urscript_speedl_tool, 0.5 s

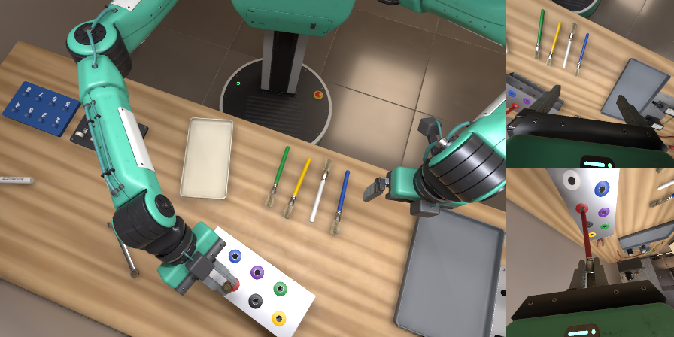R -48 641 -22, 56 68 -47, 65 0 76, 15. L 286 612 130, 0 100 0, 99 0 -16, 110. Camera 884, 0 95 30, 100 0 0

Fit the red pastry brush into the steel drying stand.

speedl(in_tool([0.016, -0.001, 0.016, 0.00, 0.02, 0.00]), a=5) # right
rq_move(255) # right
speedl(in_tool([0.000, 0.000, 0.000, 0.00, 0.00, 0.00]), a=5) # left
rq_move(0) # left
